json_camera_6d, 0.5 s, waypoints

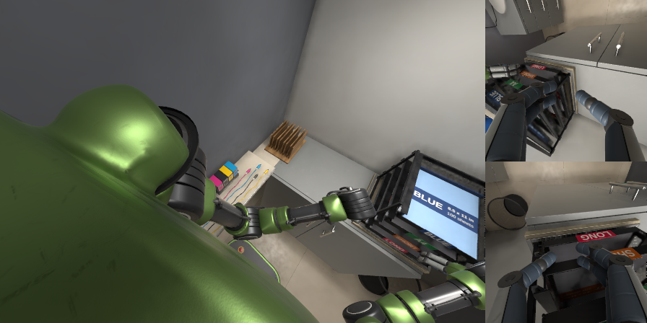R 724 392 627, 6 18 98, -79 -59 16, 30, tips 0 -24 145, 12 23 146, -12 24 147. L 425 208 651, 62 50 60, -50 -33 80, 28, tips 0 23 145, 12 -22 147, -12 -22 146. Base. Camera 857, 0 -55 -84
{"right": {"position": [0.724, 0.392, 0.627], "rotation": [-0.608, 0.787, -0.105, -0.791, -0.590, 0.159], "gripper": 0.030, "thumb": [0.000, -0.024, 0.145], "index": [0.012, 0.023, 0.146], "middle": [-0.012, 0.024, 0.147]}, "left": {"position": [0.425, 0.208, 0.651], "rotation": [-0.600, 0.799, -0.044, -0.503, -0.334, 0.797], "gripper": 0.028, "thumb": [0.000, 0.023, 0.145], "index": [0.012, -0.022, 0.147], "middle": [-0.012, -0.022, 0.146]}, "base": [0.000, 0.000, 0.000]}

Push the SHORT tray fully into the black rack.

{"right": {"position": [0.704, 0.406, 0.607], "rotation": [-0.609, 0.786, -0.104, -0.790, -0.591, 0.160], "gripper": 0.030, "thumb": [0.000, -0.024, 0.145], "index": [0.012, 0.024, 0.146], "middle": [-0.012, 0.023, 0.146]}, "left": {"position": [0.426, 0.208, 0.651], "rotation": [-0.600, 0.799, -0.044, -0.504, -0.334, 0.797], "gripper": 0.028, "thumb": [0.000, 0.023, 0.146], "index": [0.012, -0.022, 0.147], "middle": [-0.012, -0.023, 0.146]}, "base": [0.000, 0.000, 0.000]}
